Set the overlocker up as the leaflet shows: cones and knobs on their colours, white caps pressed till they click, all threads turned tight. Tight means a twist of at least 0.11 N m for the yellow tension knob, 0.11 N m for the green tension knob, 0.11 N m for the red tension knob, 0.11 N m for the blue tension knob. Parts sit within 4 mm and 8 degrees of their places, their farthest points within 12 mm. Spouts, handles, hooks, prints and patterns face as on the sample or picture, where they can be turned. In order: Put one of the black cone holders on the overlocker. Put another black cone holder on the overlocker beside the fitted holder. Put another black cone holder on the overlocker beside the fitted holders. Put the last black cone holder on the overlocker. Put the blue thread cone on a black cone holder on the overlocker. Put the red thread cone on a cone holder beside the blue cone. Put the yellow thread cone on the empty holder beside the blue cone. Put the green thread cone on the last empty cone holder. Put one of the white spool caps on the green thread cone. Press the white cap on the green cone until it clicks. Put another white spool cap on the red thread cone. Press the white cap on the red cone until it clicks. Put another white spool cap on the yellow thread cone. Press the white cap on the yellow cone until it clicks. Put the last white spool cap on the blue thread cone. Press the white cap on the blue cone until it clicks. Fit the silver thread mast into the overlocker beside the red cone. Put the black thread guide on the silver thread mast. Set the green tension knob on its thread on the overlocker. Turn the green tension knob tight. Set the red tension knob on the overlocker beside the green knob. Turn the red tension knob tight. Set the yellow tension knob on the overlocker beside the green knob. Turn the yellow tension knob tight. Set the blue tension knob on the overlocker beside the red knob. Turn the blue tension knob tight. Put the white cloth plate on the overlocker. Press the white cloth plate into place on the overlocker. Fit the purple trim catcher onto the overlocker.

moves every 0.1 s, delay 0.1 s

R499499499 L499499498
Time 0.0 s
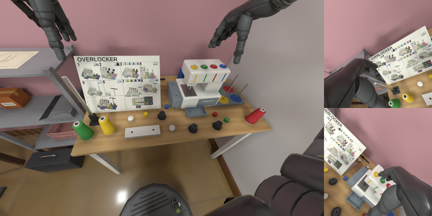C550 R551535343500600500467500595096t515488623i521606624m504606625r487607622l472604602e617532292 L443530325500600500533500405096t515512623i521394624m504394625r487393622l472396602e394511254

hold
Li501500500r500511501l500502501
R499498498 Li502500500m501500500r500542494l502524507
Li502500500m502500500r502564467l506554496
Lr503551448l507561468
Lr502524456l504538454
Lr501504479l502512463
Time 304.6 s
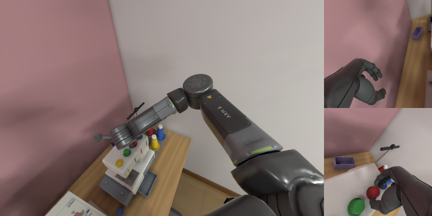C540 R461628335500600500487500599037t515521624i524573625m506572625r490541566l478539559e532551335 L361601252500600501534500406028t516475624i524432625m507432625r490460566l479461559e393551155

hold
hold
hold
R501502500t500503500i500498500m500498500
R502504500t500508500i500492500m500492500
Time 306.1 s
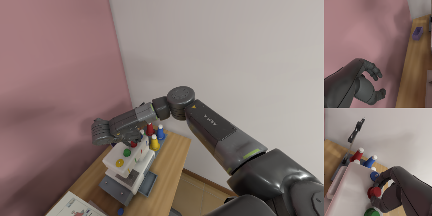C540 R461629335500600500573500568021t515528624i524563625m507565625r490540565l479539559e518559330 L361601252500600501534500406028t516475624i524432625m507432625r490460566l479461559e394551155

R502500499500550500500t504528489i498487495m499484493r500500497e478505488
R502499500500550500500t503531487i498485494m499483493r500500497l501501498e480496490
R502499500500550500500l500500498e486498492
R501499499500550500500r500500497l500500498
R501499499500550500500t502529488i498486495m500485493l500500498
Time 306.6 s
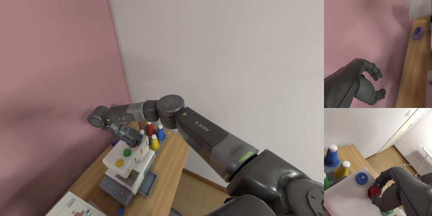C540 R461629335500600500598500480018t516530623i524563624m506564625r491540561l479539555e509565325 L361601252500600500534500406028t516475624i524432625m507432625r490460566l479461559e394551155

R501499499500550500500t502527489i498487495r499500497l500501498
R501499499500550501500t501526490i498488496m500486494l500501498
R501499500500550501500r500501498l500501498
R501499500500551500500t501525491m499487494e532503515
R501499500500550500500t501524491i497489496l500501499
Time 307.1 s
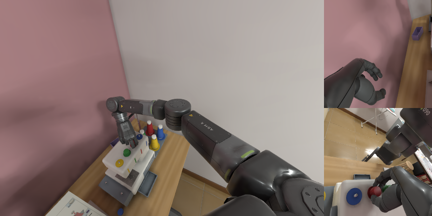C540 R461629335500600500541500409019t516530623i524563625m506564625r490540557l479541552e515570327 L361600252500600501534500406028t516475624i524432625m507432625r490460566l479461559e394551155

R500499500500551500500r499501499l500501499
R500499500500550500500
R500499500500550500500
R500499500500550501500r500502499
R500499501500551501500
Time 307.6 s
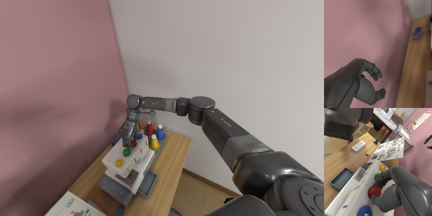C540 R461629334501600500442500419019t516529623i523563625m506564625r490542556l478542551e545572335 L360600252500600501534500406028t516475624i524432625m507432625r490460566l479461559e393552155

R500499501500550500500
R500499501500544500500
R500499501500535501500
R500499501500520501500
R500499502500507501500
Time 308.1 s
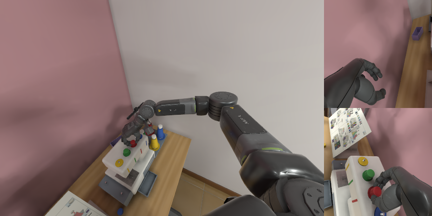C540 R461629334500600500403500474019t515529623i523563625m506564625r490543556l478542551e559567336 L360600252500600501534501406028t516475624i524432625m507432625r490460566l479461559e393552155

hold
Rt501525491i499488496m500486494
R500498502t500519494i499491497m500489496
R500497502500498500500t500507498i499497499m500496499
R500495501500494500500t500499500i499501500m499500500
R500495502500483500500t500499500i499501500m500501500
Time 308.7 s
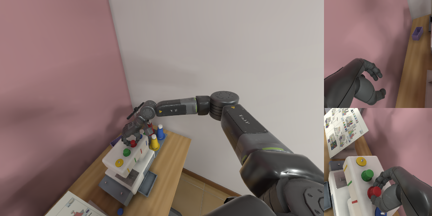C540 R461628334500600500404500472021t516528624i523564625m506565625r490543556l478542551e560567336 L360600252500600501534500406028t516475624i524432625m507432625r490460566l479461559e393551155

R501497502500470500500t499499500i500502500m500502500
R501500500500459499500t499498500i500502500m500503500
R501500500499452499500t500495500i500505500m500506500r500499501l500499501
R500500500499448500500t500494500i500507500m500506500r500499502
R500500500500447501500i500505500r500498506l501498505
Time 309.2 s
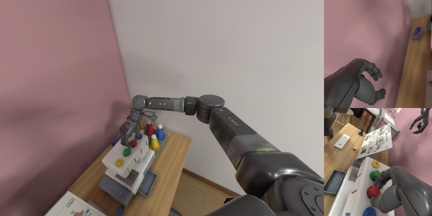C540 R461627335500600500441500419030t515524624i523569625m506569625r490542556l478541551e548571335 L360600252500600501534500406028t516475624i524432625m507432625r490460566l479461559e393551155

R501499500500447500500r500499504l501499504
R502499500500448499500t500499501l501498504
R502500500501448500500r500498503l501498503
R501500500501448500500r500498503l501499503
R501499500501448499500r500499503l500500502
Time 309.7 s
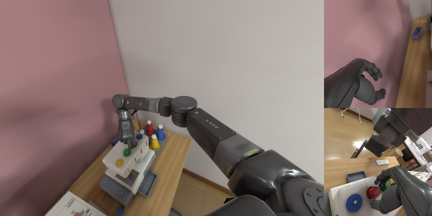C540 R461628335499600499534500406037t515521625i523572625m506573625r490540562l479538557e521569330 L361600252500600501534500406028t516475624i524432625m507432625r490460566l479461559e394551155

R501499500501448499500r500500502
R502499501501448500500l500501501
R502499501501448500500r500501501
R502499501501448500500r500501501
R501500500500448500500r500501501l500500501e503493502
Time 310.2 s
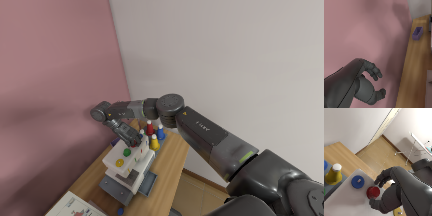C540 R461627335500600500597500476037t515521625i523572625m506573625r490540565l479539559e509564325 L361600252500600501534500406028t516475624i524432625m507432625r490460566l479461559e394551155

R501500500500449500500e511499506
R501500500500449500500e515501508
R501500500500449500500e520502510
R500499500500449500500e519481510
R501499501500449500500e518466509
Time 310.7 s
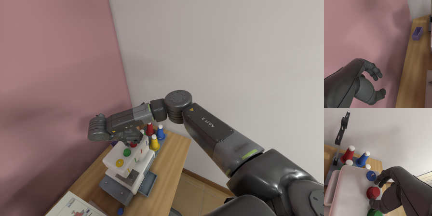C540 R461628335500600500568500574037t515521625i523572625m506573625r490540566l479539560e518559330 L361600252500600500534500406028t516475624i524432625m507432625r490460566l479461559e394551155

R501498501500449500500e525475510
R501499500500449500500
R502500500500450500500
R502499500500456500500
R501499500500465500500
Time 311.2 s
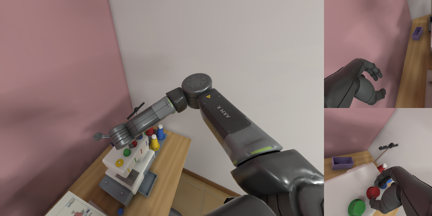C540 R461628335500600500490500599037t515521625i523572625m506573625r490540566l479539560e531550334 L361600252500600501534500406028t516475624i524432625m507432625r490460566l479461559e393551155

R500499501500479500500
hold
R501500500
hold
Rt500504500i500499501m501497500
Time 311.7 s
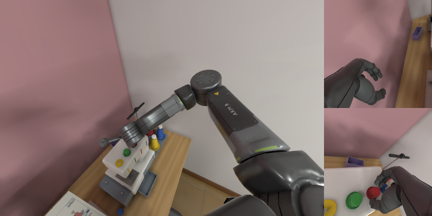C540 R461628334500600500465500593037t515521625i523572625m506573625r490540566l479539560e539547336 L360600252500600501534500406028t516475624i524432625m507432625r490460566l479461559e393551155

R501502501t500509500i500493501m501491500
R501504501t500505500i501492500m500492500
R501503500499502501500t500510498i500495499m500495499r500500499l500500499
R501501501499506501500t502522493i499491497m499491496r500500497l501500497
R501500501500518500500t503534486i498486495m499485493
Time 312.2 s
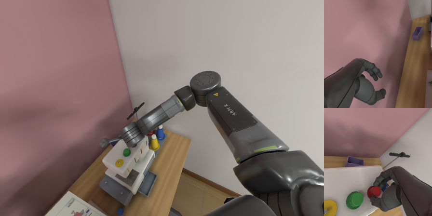C540 R461629334500600500467500594022t515528624i524566625m506566625r490540565l478539559e538548336 L361600252500600501534500406028t516475624i524432625m507432625r490460566l479461559e393551155

R501499501500531499500t504534485i498485494m499484492r500500497
R500499502500543500500t504534485i498484494m500484493r500500497l501500497
R500499502500550500500t503530488i498486496m500485494
R501499502500553500500t503525491i498489497m500488496r500500497
R501499502500554500500t504528489i497489496m499487494r500500497l500500498e470524488
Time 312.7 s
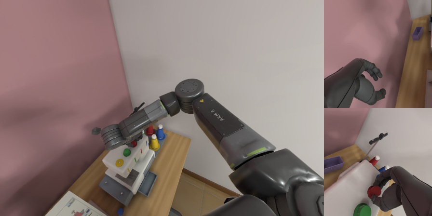C540 R461629335499600500545501589019t514530624i524564625m506564625r491540560l480539555e522556332 L361600252500600501534501406028t516475624i524432625m507432625r490460566l479461559e394551155

R501499501500553500500t505529489i497488496m499486494l500500498e475533487
R502500501500553499500t505528489m499487494r500501497l500501498
R502500501500553499500t505526490i498489497m500487495e478507487
R502499500500553500500e480496489
R502499500500553500500t504525491m500489496r499501499l500501499e486498492
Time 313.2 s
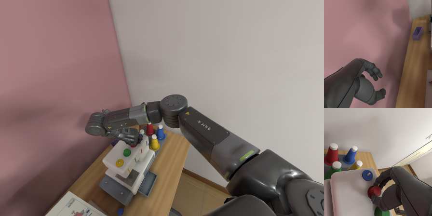C540 R461629335500600500598500520019t514530624i523564625m506564625r491541557l479540552e512565326 L361600252500600500534500406028t516475624i524432625m507432625r490460566l479461559e394551155

R502500501500553500500
R502499501500553500500t503524491i499489496r499501499e498506498
R502499500500554501500t503523492i499490497m500490496r500502499l500501499
R502500500500554501500
R502500500500553501500
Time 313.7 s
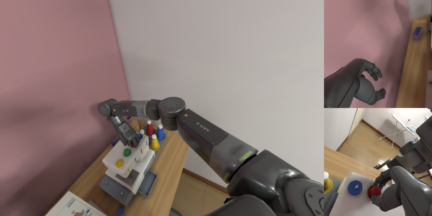C540 R461629335500600500561500421019t515530624i524564625m506564625r490543556l478542551e513568326 L361600252500600501534500406028t516475624i524432625m507432625r490460566l479461559e394551155

R502499500500552500500
R501499500500551500500
R501499499500547501500e544504514
R501499499500542501500
R501499499500536501500e538507507
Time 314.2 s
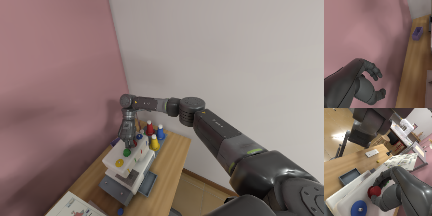C540 R461629335501600500483500401019t514530624i524564625m506564625r490543556l478542551e529572332 L361600252500600501534500406028t516475624i524432625m507432625r490460566l479461559e394552155

R501499499501531501500
R501499499501527501500
R501499499500523501500
R500499500500519501500
R500499500500516501500t505524491m499489495
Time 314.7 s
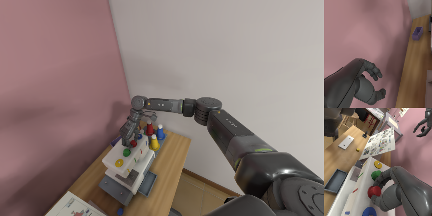C540 R461629335500600500434500425019t513530624i524564625m506564625r490543556l478542551e548573335 L360600252500600501534500406028t516475624i524432625m507432625r490460566l479461559e393551155

R500499500500510501500
R500499500
hold
Rt507525491i498490496m500488495
hold
R500499500500502500500
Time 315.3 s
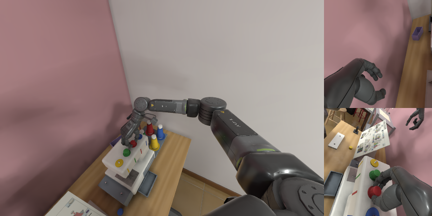C540 R461629334500600499428499431019t514530624i524564625m506564625r490543556l478542551e550573335 L360600252500600501534500406028t516475624i524432625m507432625r490460566l479461559e393552155

R500499500500505500500t507526490i498489496
R500499500500511500500t507527490
R500499500500516500500i498488496
R500499500501517500500t507528489
R500499500501515501500t508528489
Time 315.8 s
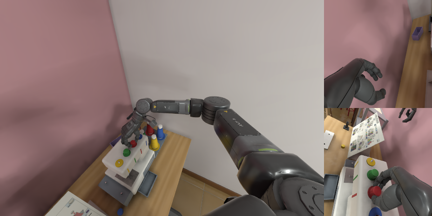C540 R461629334500600499416500445019t513530624i524563624m506564625r490543556l478542551e553572335 L360600252500600501534500406028t516475624i524432625m507432625r490460566l479461559e393551155

R500499500500510501500
Rt510527490i497490497
hold
hold
R500497501500498500500t505514496i499495498m500494497
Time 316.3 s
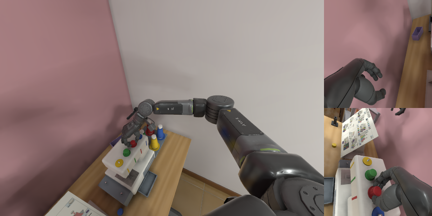C540 R461629334500600500411500455019t512530624i523563625m506564625r490543556l478542551e557571335 L360600251500600501534500406028t516475624i524432625m507432625r490460566l479461559e393552155

R500495501500495500500t499500500i501500500m500499500
R500495501500487500500t500499500i501500500m500501500
R500496501500478501500t500499500i500501500m500502500
R501498500500468500500t500499500i500502500m500502500
R501499500500461500500t499498500i500503500m500503500
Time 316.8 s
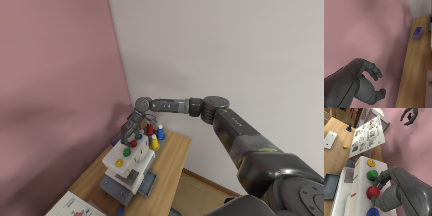C540 R461628335500600500424499435023t512527624i524565625m506566625r490543556l478542551e553572335 L360600252500600501534500406028t516475624i524432625m507432625r490460566l479461559e393551155

R501499500500458500500t501492500i500508500m500506500r500498504l500499503
R501500500500460500500i500506500
R501500500500465500500t502496500r500498507l501498506
R501499500500473500500t502499500l500499504
R502499500501485500500l500500503
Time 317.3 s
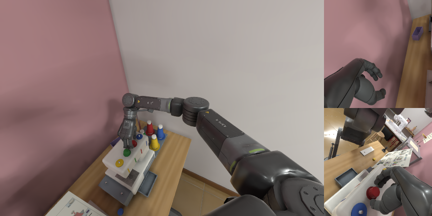C540 R461628334500600499489499401037t514520624i524572625m506572625r490541562l479540556e531572333 L361600252500600501534500406028t516475624i524432625m507432625r490460566l479461559e394551155

R502499501501495500500m501501500r500500502l500500502
Rr500500502
R501500500t500501500r500500502
Rr500500502l500500501
hold
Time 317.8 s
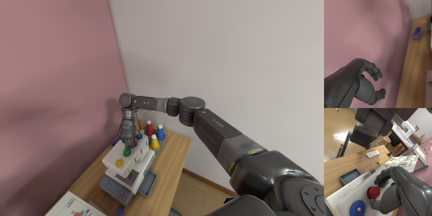C540 R461628335500600500494500400037t515521624i524572625m507573625r490541565l478540558e529571332 L361600252500600500534500406028t516475624i524432625m507432625r490460566l479461559e393551155

hold
R501500499
Rl501499501
R501500500
hold
Rm499500501
R501501500t500506500i499496500m499495500
R501503501t500511500i499490500m500490500
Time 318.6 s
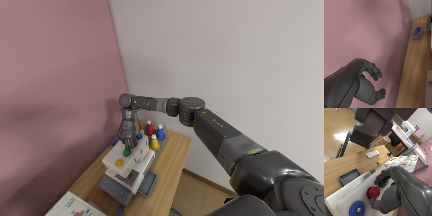C540 R461628334500600500494500400036t515521624i524572625m507573625r490541566l479539560e529571332 L361600252500600501534500406028t516475624i524432625m507432625r490460566l479461559e393551155

R501504501500501500500t500502500i500497501m500497500
R500502500500503500500t501509498i500497500m500496499r500500499l500500499
R501500500500508500500t502520493i499494497m499493496r500500497l500500497
R501499500500517500500t504533487i498486495m499487494l501500497
R501499499500521500500t504532486i498486495m499487494r500500497
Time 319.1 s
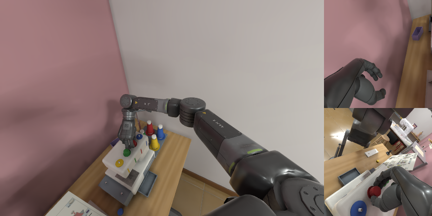C540 R461629335500600500488500401021t515529624i524566625m506565624r490540565l479539559e531572332 L361600252500600500534500406028t516475624i524432625m507432625r490460566l479461559e394551155

R501498498500521500500t506533486i498485495m500485494r500500497l501501497
R501498498500520501500i498485495
R500498498500517501500t510532486r500500497
R500498499500512500500r500500497l500500498
R500498499500506500500
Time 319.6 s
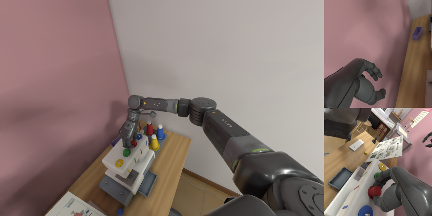C540 R461629334500600500453500412018t509531623i525563624m507565624r490540561l479540555e541573334 L360600251500600500534500406028t516475624i524432625m507432625r490460566l479461559e393551155

Rt514531487i497489496m498485494r500501497l500500498
Rt515530488m498486494l500501498
Rt515529489i497490497
Rt507515496i498494499m500493498l500501500 L505500502500502500500t499506500i500493500m500493500
Rt499500500i500499500m501501500r500499501l500499501 L512503505500506500500t499510500i500489500m500489500
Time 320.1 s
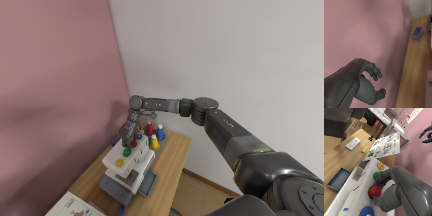C540 R461629334500600500449500414018t510530623i524563624m506564624r491541557l479540552e543573334 L360600251500600500534500406028t516475624i524432625m507432625r490460566l479461559e393551155

R501493499t499499499i500500499m501502500l500499501 L522508510500510500500
R501483499t499499499i500501499m501503500 L531512516500514500500
R507475497t500500499i500502500m500503500 L537514518500518500500
R517474493t501497500i500504500m500504500r500500501l501500501 L538514519500519500500e486504512
R528473489t503494501i500506501m500504501r500500503l501499502 L539515517500518500500e486505513
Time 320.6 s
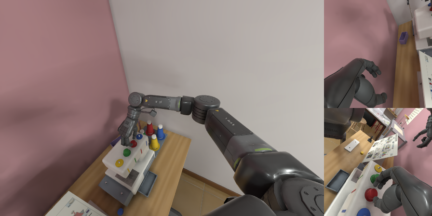C540 R463622333500600500449500414023t508528623i524565624m507567624r491540558l479540552e547569336 L375607259501600500509500400048t514485624i524421625m507421625r490460566l479461559e389552159

R537471484t505495501m500503501r500499504l500499505 L538514514500518500500
R542469481 L537515510500518500500
R543468479499500500500t503499501i499501501 L536515508500519500500
R543468480t502499501r499500502l501500502 L536515505500519500500
R543469480 L536515504500518500500
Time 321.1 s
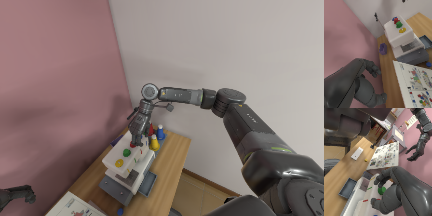C540 R480608325499600501449500414033t513523624i524571625m507571625r491539562l478539557e565563335 L392614265500600500478500402049t514485624i524421625m507421625r490460566l479461559e382553166

R542469480r500500502 L535516502501518500500
R542469480l500501501 L535519499500518500500
R543469481r500501502 L534523495500518500500e489506518
R543469481 L533529490500518500500
R543468480 L531535485500518500500
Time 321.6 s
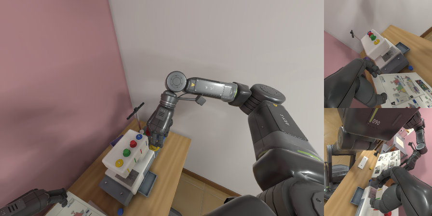C540 R503591314499600500449500414034t515522625i523571626m507571625r490539565l479539559e587556328 L411625265500600500446500416049t514485624i524421625m507421625r490460566l479461559e376553175

R541469481 L528538482500517500500
R536473484 L526542481500516500500
R527480488 L523543480500514500500
R516487494 L521543480500513499500
R506494499 L520543480500513500500
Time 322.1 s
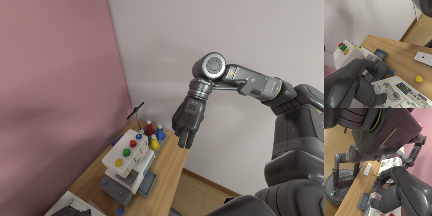C540 R523576304499600500449500414034t515522625i523571626m507571625r490540566l479539559e605551316 L427649254500600500422500438049t514485624i524421625m507421625r490460566l479461559e368559191

R501499501 L520544480500513500500
L520544480500513500500
L521543479500512500500
L521542479500512500500
L517536483500510500500
